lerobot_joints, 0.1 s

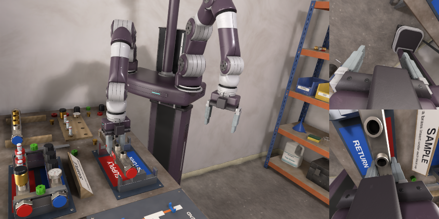R joints -36 55 12 73 0 40 -25, 461 101 101, 0 0 -100, 87 -49 0, 36. L joints 52 7 22 122 0 29 -52, 242 417 226, 0 0 -100, 0 -100 0, 94. Torso joints 766. Base. Camera 1102 644 600, -82 -45 -36, -51 85 10
{"right_j1.pos": -35.8, "right_j2.pos": 55.1, "right_j3.pos": 12.0, "right_j4.pos": 72.6, "right_j5.pos": 0.1, "right_j6.pos": 39.9, "right_j7.pos": -24.9, "right_grip.pos": 38, "left_j1.pos": 51.6, "left_j2.pos": 7.2, "left_j3.pos": 21.5, "left_j4.pos": 121.9, "left_j5.pos": 0.2, "left_j6.pos": 29.4, "left_j7.pos": -51.9, "left_grip.pos": 100, "t1.pos": 766.2, "forward.pos": 0.0, "left.pos": 0.0, "turn_left.pos": 0.0}

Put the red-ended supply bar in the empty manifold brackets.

{"right_j1.pos": -35.6, "right_j2.pos": 54.8, "right_j3.pos": 12.5, "right_j4.pos": 73.3, "right_j5.pos": 0.1, "right_j6.pos": 39.1, "right_j7.pos": -24.9, "right_grip.pos": 27, "left_j1.pos": 51.7, "left_j2.pos": 7.2, "left_j3.pos": 21.6, "left_j4.pos": 121.9, "left_j5.pos": 0.2, "left_j6.pos": 29.4, "left_j7.pos": -51.9, "left_grip.pos": 100, "t1.pos": 766.4, "forward.pos": -0.2, "left.pos": 0.0, "turn_left.pos": 0.0}
